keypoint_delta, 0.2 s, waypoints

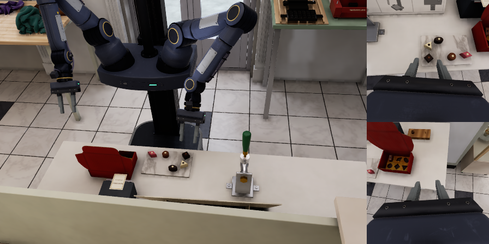R -553 893 1039, 3 77 -64, -100 1 -5, 40. L -52 992 930, -18 77 -62, -96 0 28, 47. Base. Camera 1835, -5 69 72, 100 7 0

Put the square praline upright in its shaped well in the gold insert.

R500500500 L499503498500499499500499499 B500500500
